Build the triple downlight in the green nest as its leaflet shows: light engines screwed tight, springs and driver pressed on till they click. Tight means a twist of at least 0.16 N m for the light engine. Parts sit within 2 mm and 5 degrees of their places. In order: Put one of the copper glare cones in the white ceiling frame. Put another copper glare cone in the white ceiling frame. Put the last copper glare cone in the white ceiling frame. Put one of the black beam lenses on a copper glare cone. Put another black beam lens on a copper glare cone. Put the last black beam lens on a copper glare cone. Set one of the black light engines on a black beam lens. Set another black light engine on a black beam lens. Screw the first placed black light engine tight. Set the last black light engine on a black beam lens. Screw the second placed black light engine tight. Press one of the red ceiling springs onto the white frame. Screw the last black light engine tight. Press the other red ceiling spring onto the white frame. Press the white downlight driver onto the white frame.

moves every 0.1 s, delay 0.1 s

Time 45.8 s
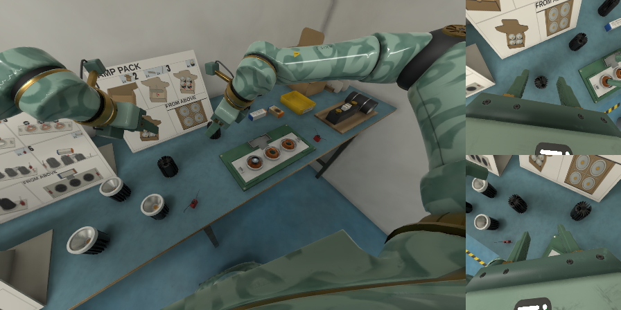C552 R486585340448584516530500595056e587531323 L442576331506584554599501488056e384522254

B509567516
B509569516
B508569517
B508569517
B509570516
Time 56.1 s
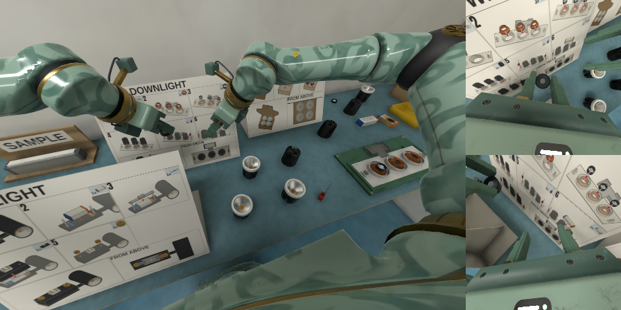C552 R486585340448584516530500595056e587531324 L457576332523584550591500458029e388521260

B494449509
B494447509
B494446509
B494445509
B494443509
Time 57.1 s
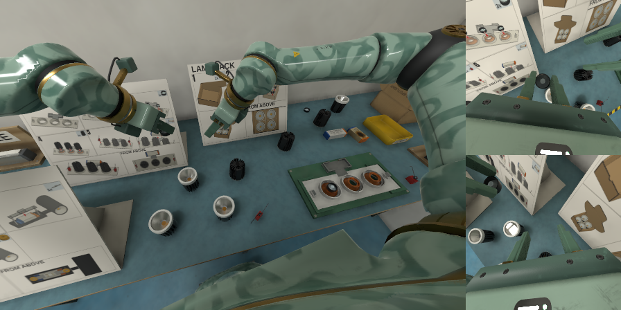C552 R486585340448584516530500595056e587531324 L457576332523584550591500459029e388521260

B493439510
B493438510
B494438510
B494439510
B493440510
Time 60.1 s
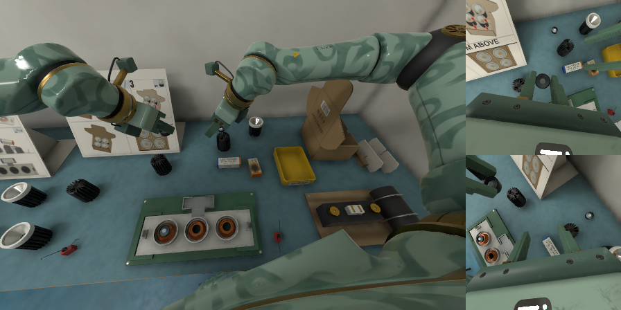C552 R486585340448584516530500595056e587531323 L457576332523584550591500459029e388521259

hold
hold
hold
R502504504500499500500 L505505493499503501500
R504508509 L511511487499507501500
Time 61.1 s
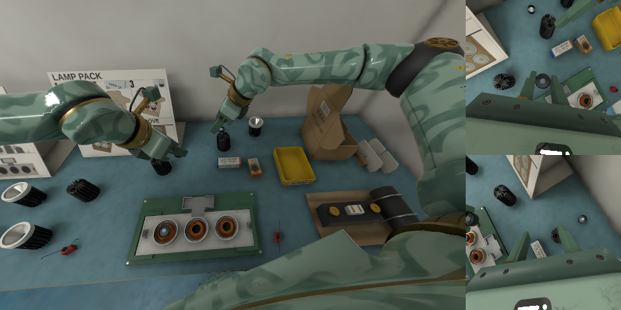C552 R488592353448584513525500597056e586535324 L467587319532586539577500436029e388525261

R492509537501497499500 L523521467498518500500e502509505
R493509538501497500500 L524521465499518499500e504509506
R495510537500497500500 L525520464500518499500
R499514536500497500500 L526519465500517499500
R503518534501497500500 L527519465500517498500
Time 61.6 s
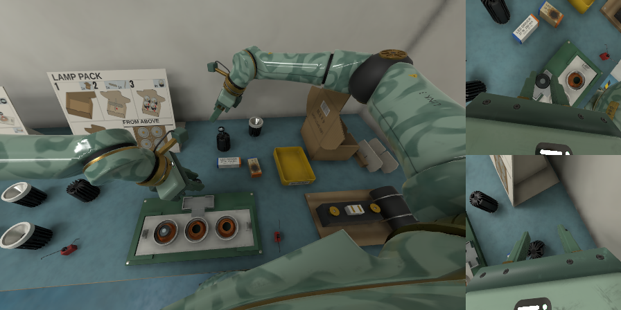C552 R484598373448585509518501598056e573540328 L480599300542587525551500414029e390531265

R510523526501497500500 L528519466500517497500
R516526518501497499500 L528519468501517496500
R517524510501497499500 L527518471501517496500e513516512
R515521503501498500500 L524517475501516496500e515514512
R511516500500499500500 L518514481502514497500
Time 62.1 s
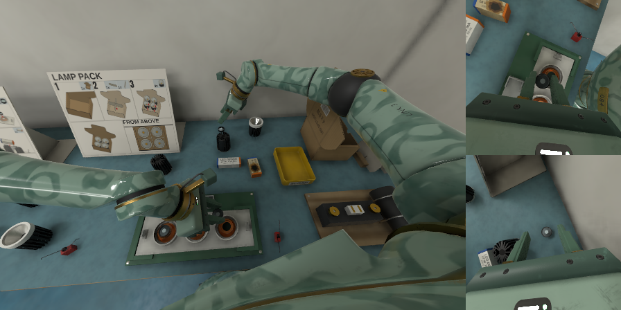C552 R491611384448585506512500599056e567549328 L495610283553584511521499402029e397540271

R506512499500499500500 L512511488502511497500
R502505499 L506505494501507498500
L502501498
hold
hold
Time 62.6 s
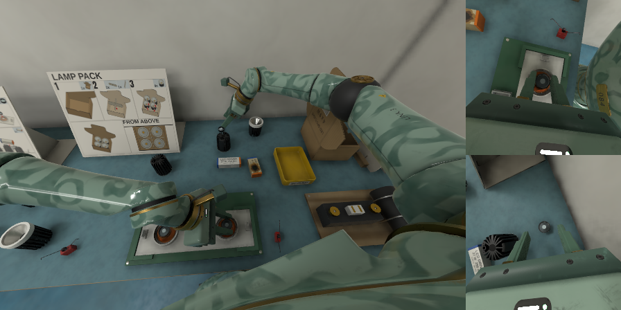C552 R493615384448585506511500599056e568552327 L500614279557582505507501400029e401544274

hold
hold
hold
R499499500
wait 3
R497505499 L499503499
R493511499 L499506500
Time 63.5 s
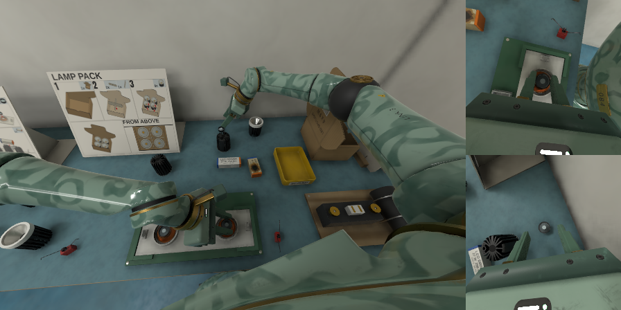C552 R493615384448585506511500599056e568552327 L500614279557582505507501400029e401544274

R491515500 L499506500
R491516500500500500500 L500505500
R492515500 L500504500
R493512501 L500503499
R495510500
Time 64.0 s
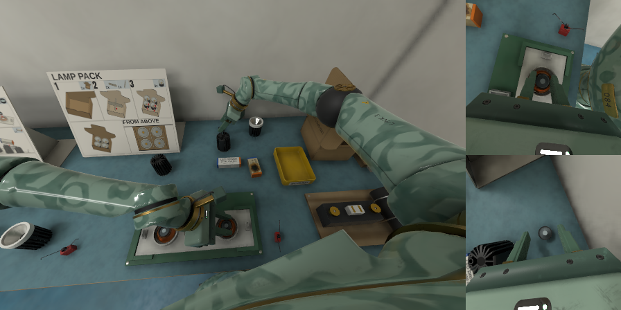C552 R489623384448585505510500599056e562557327 L500617279557582505507501400029e401547274

R497506500
R499502500 L500499499499500500500
hold
R500500499 L500500500
R500500499500500499467
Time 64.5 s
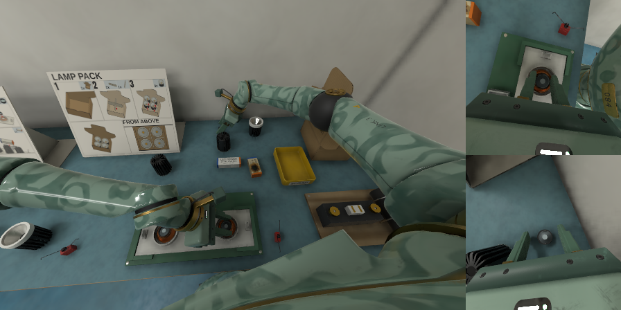C552 R487626384448585505511500599056e559559327 L500617279557582504507500400029e401547274

hold
R500499500500500500500
hold
hold
hold
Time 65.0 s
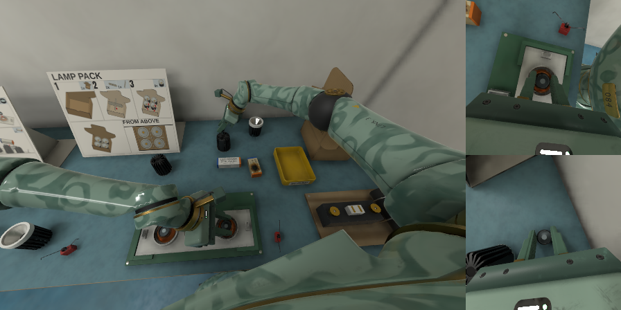C552 R487627384449586505511500599029e558558327 L500618279557582504507500400029e401547274

hold
hold
L501500499
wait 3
L500499500
L500499501
hold
hold
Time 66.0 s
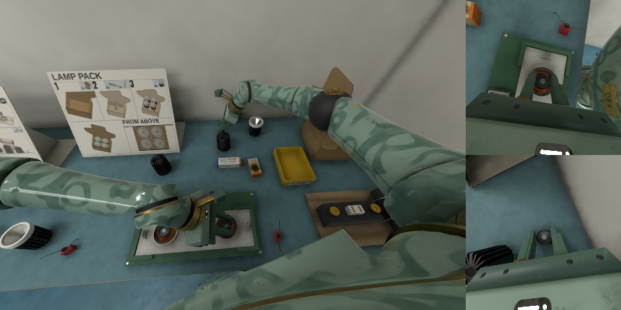C552 R487627384449586505511500599029e558558327 L500617279557582504507500400029e401547274

hold
L500500499500500500512
hold
hold
hold
L500496500
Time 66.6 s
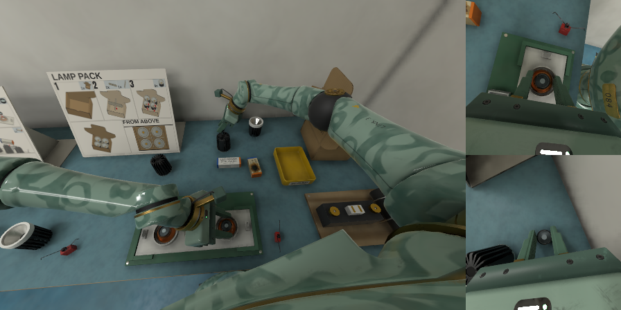C552 R487627384449586505511500599029e558558327 L500618279557582504507500400041e401547274

L500490500
L498486501498497501500
L493487503495491504500
L488489506492487505539
L484490510491486505500
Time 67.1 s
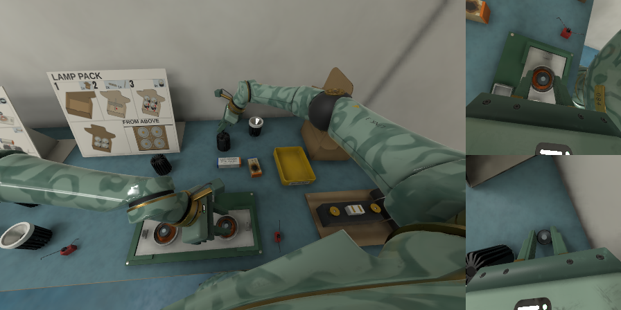C552 R487627384449586505511500599029e558558327 L498612280554584504516495401045e400543274

L480491513491486506500e494483495
L478491516491486506500
L478492518492486506500
L476493520493485506500
L475493522493485506500
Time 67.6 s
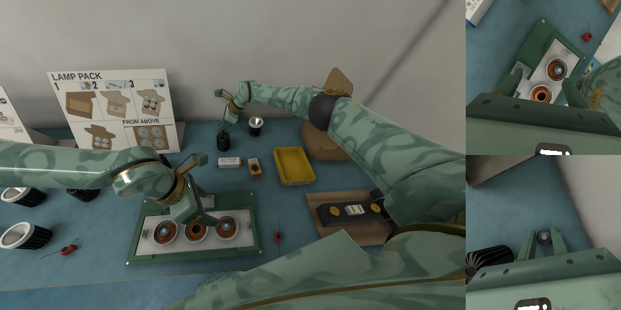C552 R487627384449586505511500599029e558559327 L486607289544590503544482412080e396536270

L475492523493485506500
R500495500 L475492524493485506500
R500488499 L475494525494484506500
R498478496500497500500 L475494526495484506500
R494468492500493499500 L475494526495484506500
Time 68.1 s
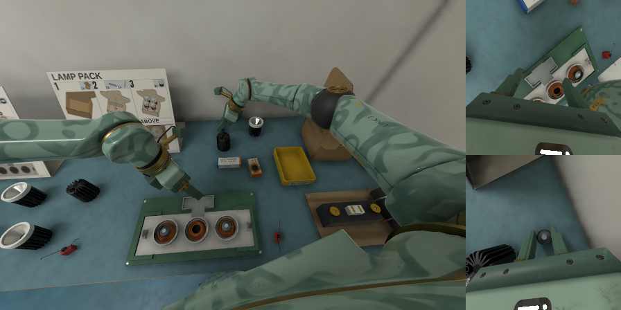C552 R487623384449586505510500599029e559557327 L472603303533594503570478432080e393531267

R489463483500491499500 L475495526495484506500
R483463471500490499500 L476495525495484506500
R481470461499489499500 L477496524496485507500
R482478453499490499500 L476497523496484507500
R484486448500492500500 L476498522497484506500e508492505
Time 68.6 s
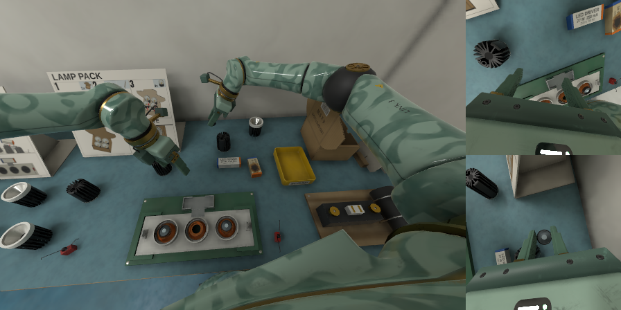C552 R479606370450587496492500600029e563546329 L458601317522598502589481458080e395527268

R486492445499493500500 L477498520498484506500
R489496444499493500500e506492500 L479499518498484507500
R491500444499493500500e506493499 L480501516498483507500
R494502443499494500500 L481503514498483506500
R496503443499495500500 L483504511499484506500
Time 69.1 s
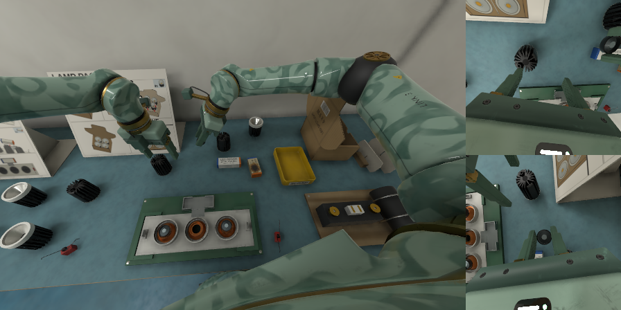C552 R472603340451587490480500598029e568541328 L446601327510600501599490490080e399524271

R497504443499495500500 L485506509499484507500
R499506444499495500500 L488507506499484507500
R501507444500495501500 L493506503500488505500
R502508444500495501500 L497502501
R503510445499495500500
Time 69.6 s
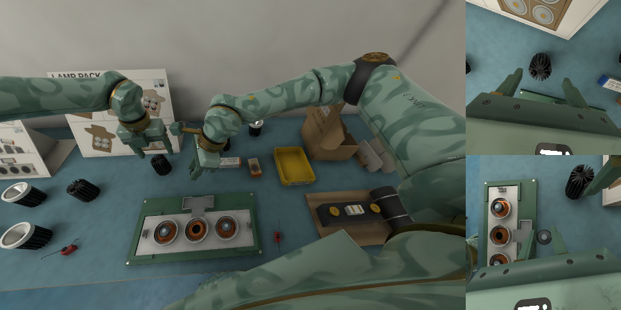C552 R471606309451586485471500596029e568542328 L440605331500600500599500516080e403525274

R504512445499495500500
R504513449500495501500
R505515454500495501500
R505515463499495500500e486513499
R503513475499496500500e489510499
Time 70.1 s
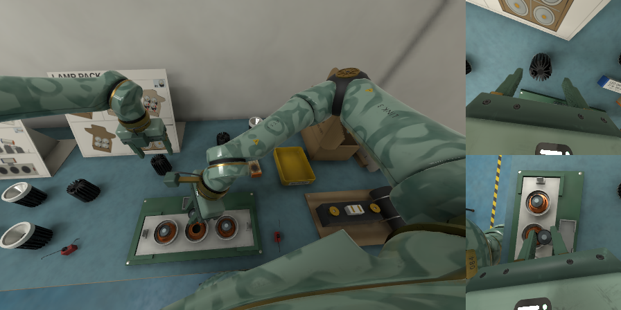C552 R474613281452586480462500593029e561549328 L440604331499600501599500516080e403525274

R502509486
R501503494500499500500
R501500498
hold
hold
hold
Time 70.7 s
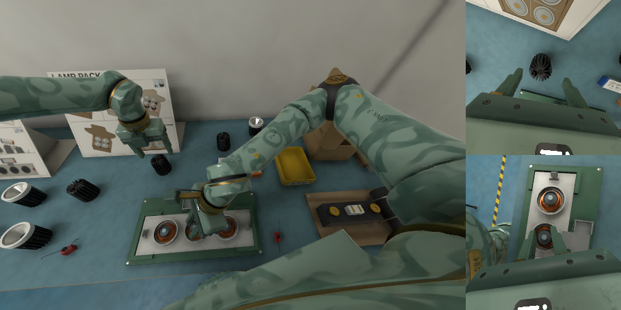C552 R474616276453586478459501591029e558552328 L440604331499600501599500516080e403525274

hold
R501500500
R501501500
hold
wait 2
R500502499 L498506498
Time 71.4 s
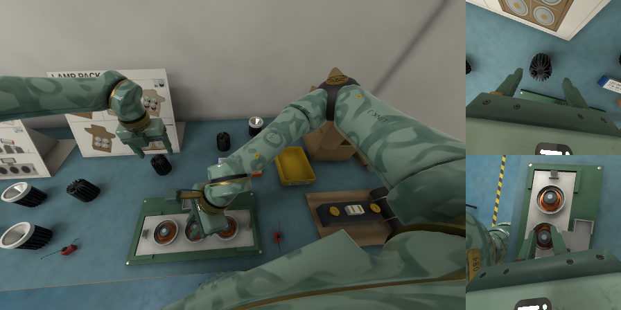C552 R475617276453586478459501591029e558552328 L440604331499600501599500516080e403525274

R499505498 L496513497500500499500
R499506498 L496518498
R500505499 L499520499
L501519499
L500517499
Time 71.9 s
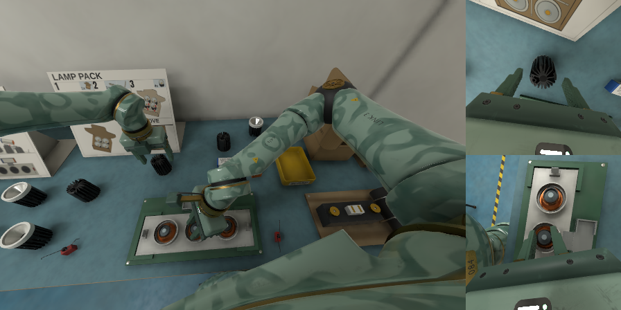C552 R474619276453586478459501591029e558554328 L438613331500600500599499516080e402529274

L500513500500500500500
L500509499
L500504499
hold
hold
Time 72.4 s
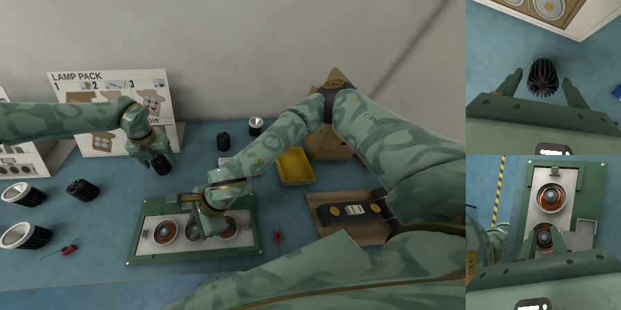C552 R474619276453586478459501591029e558554328 L438618331500600500599500516080e402533275

R500500500 L500499500500500500461
hold
hold
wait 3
R500500499500500500511
hold
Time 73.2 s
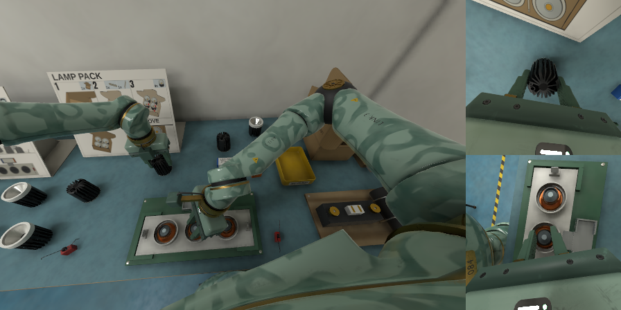C552 R474619276453586478459501591029e558554328 L438618331500600500599500516053e402533275

hold
hold
R501495500 L500498499
R501488500 L500495499
R504483503499504498540 L501490500502500501500
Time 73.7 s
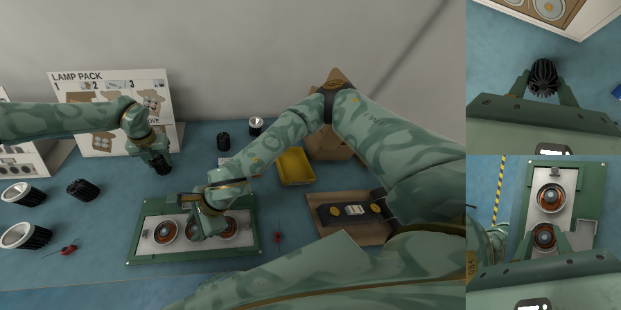C552 R474619276453586478459501591040e558553328 L438618331500600500599500516053e402533275

R511481510497510494500 L501486500504499501500
R517481516495514491500 L501485500507498502500
R520482523495516491500 L502486501510497503500
R521483529495516491500 L502488501511497503500
R521485534496516491500 L502489501511497503500
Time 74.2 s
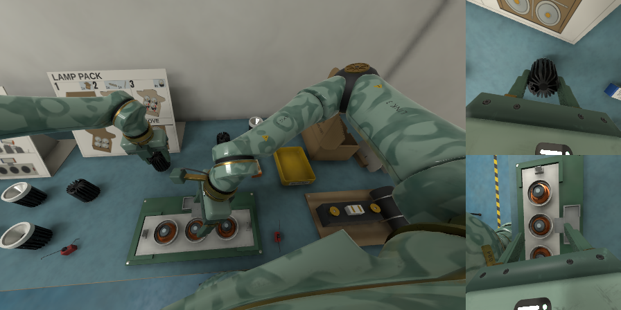C552 R481609283459589482478510597080e566545328 L439612331497599511598501519053e400528272

R519487538497516491500e523480497 L502490501511497503500
R517488541497516491500 L502491500511497503500
R514490543497516491500 L502492500511497503500
R512491545497516491500 L503492501511497503500
R509493547498517491500 L502492501511497503500
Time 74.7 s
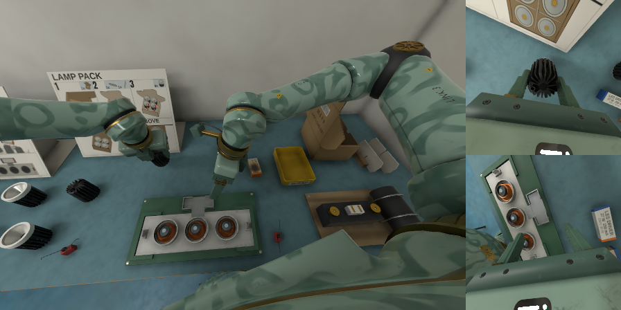C552 R491602305469594486511518598080e578536327 L440607331490595531597502525053e398523270

R506494547498517492500 L502492500511497502500
R503496546499517492500 L502491500511497502500
R502498545500517492500 L502490501511497502500e503493500
R501499544500517492500 L502492500508498502500
R500501543500518493500
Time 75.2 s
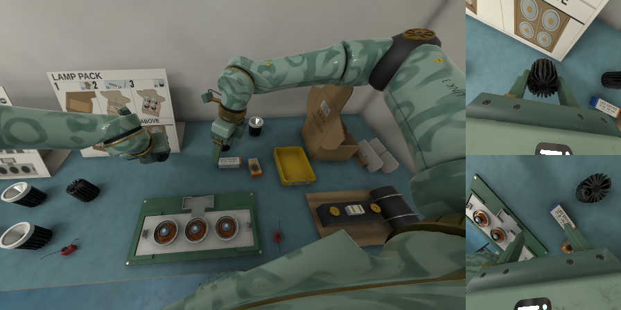C552 R494599330480598490545518588080e576532327 L441602332484585550595500531053e398520269

R498502540501518493500
R498504536501517493500
R499506532502517493500
R500509528502518493500
R500511522502517494500
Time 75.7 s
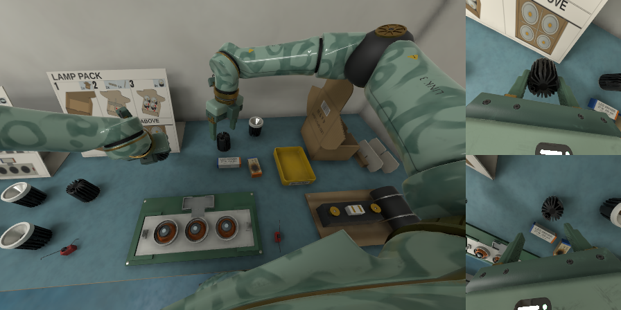C552 R494601352491599495573510568080e565532328 L441602332482584552595500532053e398520269

R501512516503516494500
R501509509503512495500
R501504503
R500501500 L500499500501500500500
hold
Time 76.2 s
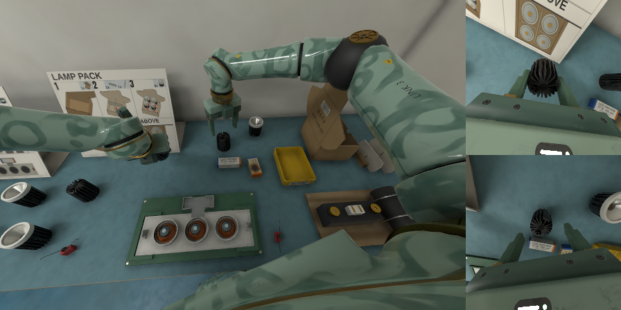C552 R494606359500600499588501548080e558534328 L441602332482584552595500532053e398520269

L500499499
R499503498
R497508497
R496515497
R498520498
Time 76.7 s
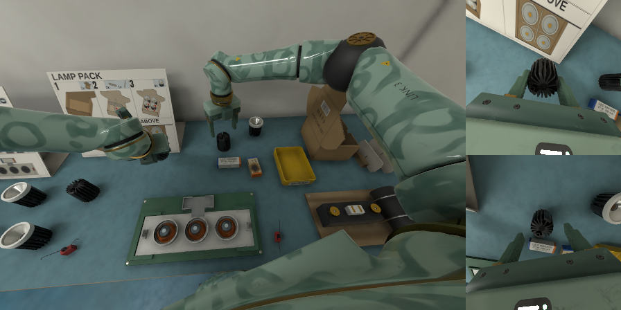C552 R493608359500600500587501549080e557535328 L441602332482583552595500532053e398520269

R499521499501500500500
R500519499
R500515499
R500511499
R500506500500500500500
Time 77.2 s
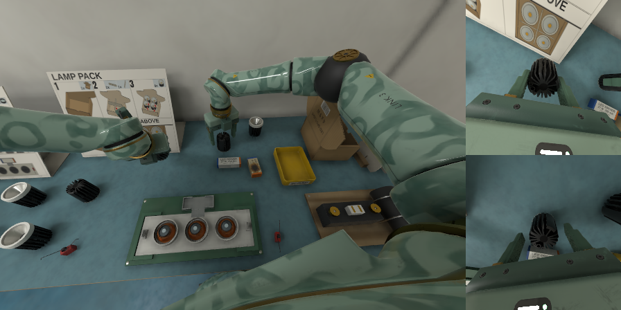C552 R493618358500600500587500549080e555541329 L441602332482583552595500532053e398520269

hold
hold
R500499499500500500461
hold
hold
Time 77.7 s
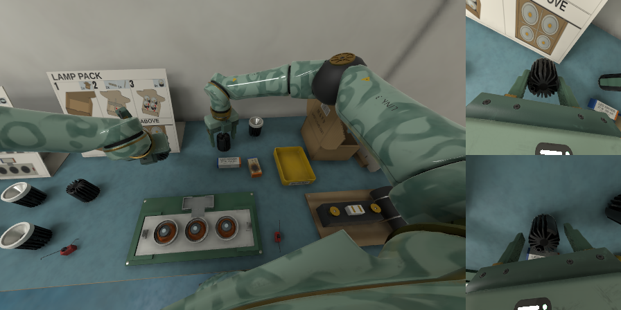C552 R493620358500600500587500549066e555542329 L441602332482583552595500532053e398520269

hold
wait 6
R501492499501500500500
R503484498502500501500
R512479493505499504500
R521476488509497506500
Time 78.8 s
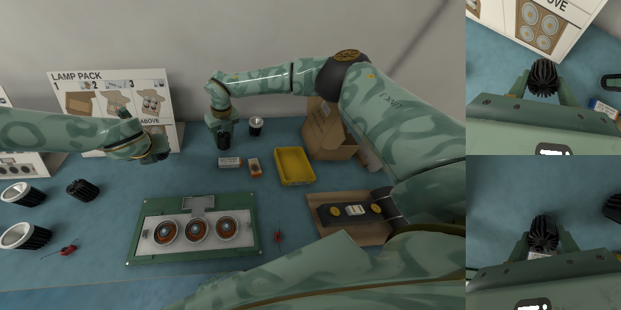C552 R493617358499600501587500549054e557540329 L441602332482583552595500532053e398520269

R529474480512496508500
R533475474514496509500
R535476471514496509500
R534476471514496509500e556491477
R532478475513497508500e552493474
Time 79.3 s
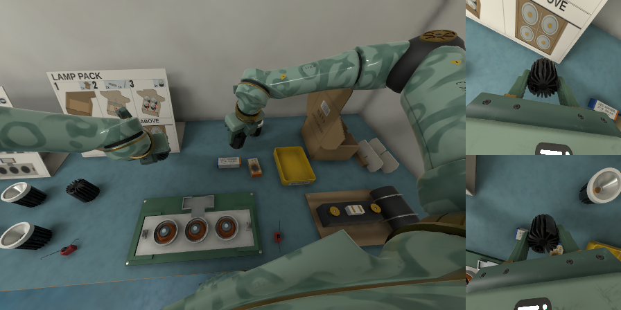C552 R509604347483596524584501555054e587532323 L441602332482583552595500532053e398520269

R529481479511497507500
R523486484508498505500
R515490490506499503500
R507495495
hold
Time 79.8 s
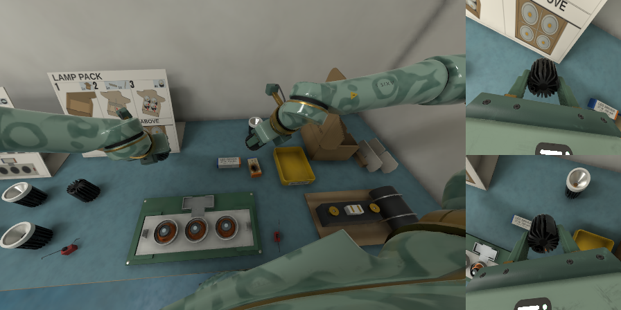C552 R522595337470586541581500559054e609532311 L441602332482583552595500532053e398520269

R501499500
hold
hold
B498503497
B494508492
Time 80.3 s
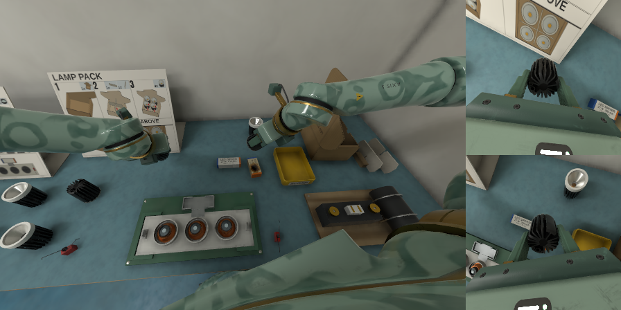C552 R523594337470586541581500559054e610532310 L441602332482583552595500532053e398520269

B489513487
B485519481
B482525476
B479529471
B476533467
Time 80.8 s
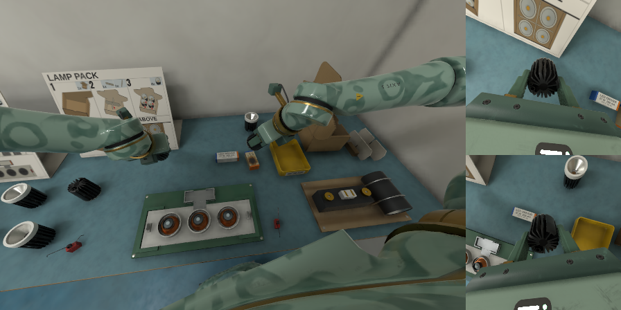C552 R523594337470586541581500559054e610532310 L441602332482583552595500532053e398520269

B473537463
B471541460
B469543458
B468544456
B467545456
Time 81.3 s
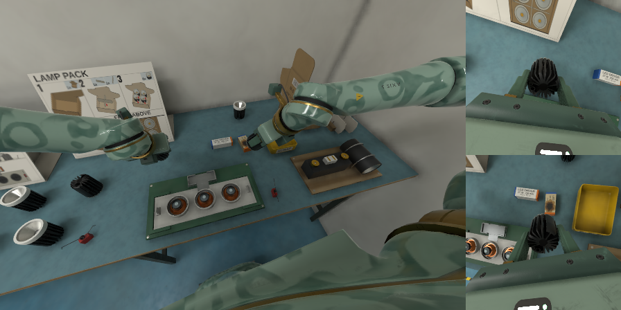C552 R523594337470586541581500559054e610532310 L441602332482583552595500532053e398520269

B467546456
B468545456
B469543457
R500500500 B470541460
B472538463
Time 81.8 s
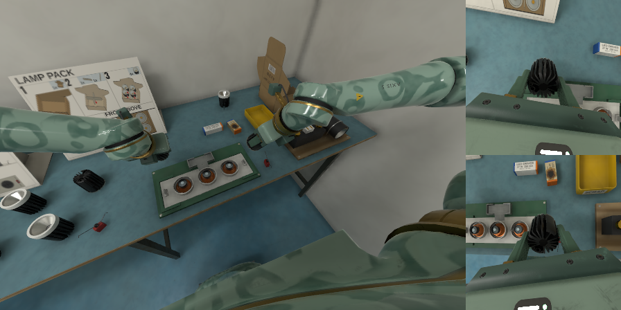C552 R523594337470586541581500559054e610532310 L441602332482583552595500532053e398520269

B475535466
B478531470
B481525475
B485520480
B489515485
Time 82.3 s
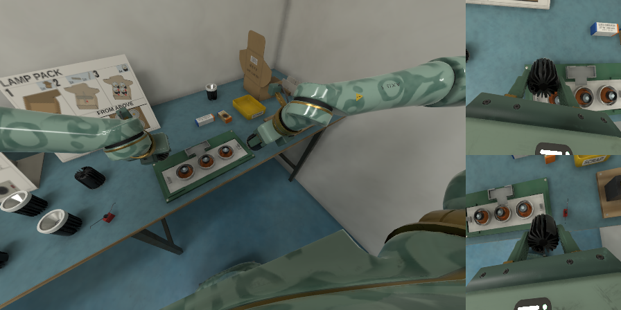C552 R523594337471586541581500559054e610532310 L441602332482583552595500532053e398520269

B493509490
B497504496
hold
hold
hold
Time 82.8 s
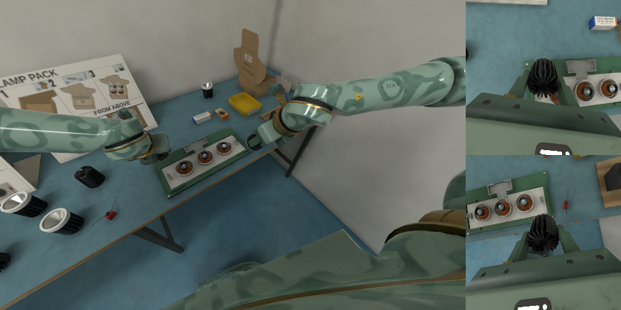C552 R523594337470586541581500559054e610532310 L441602332482583552595500532053e398520269

hold
L507497502497499498500
L515496506493498496500
L521495509489496495500
L525495510487495494500
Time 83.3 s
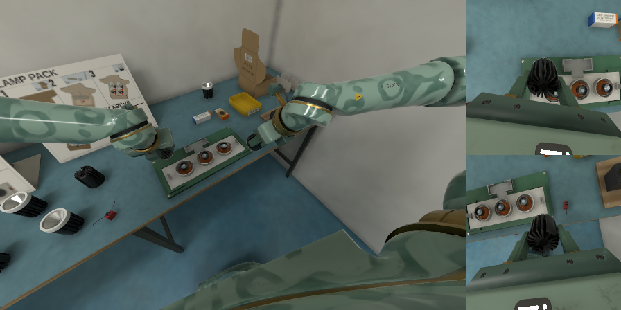C552 R523594337471586541581500559054e610532310 L445601334485588545594499534053e400520271

L526497510487495493500
L527499510486496493500
L533503509486495493500
L538505508486495494500
L538508506488496495500
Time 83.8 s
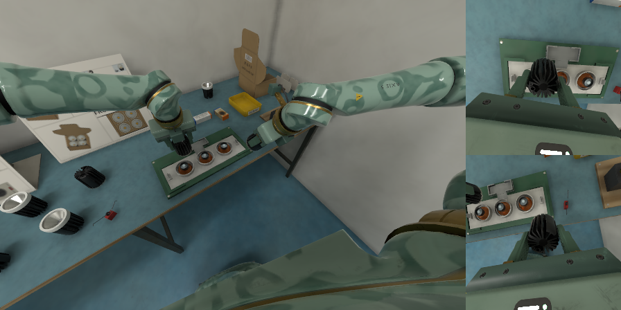C552 R523594337471586541581500559054e610532310 L462602340494598518590498544053e414524280

L534509504490496495500
L524509502492496496500
L515508501494498498500
L507504500497499499500
L502501499
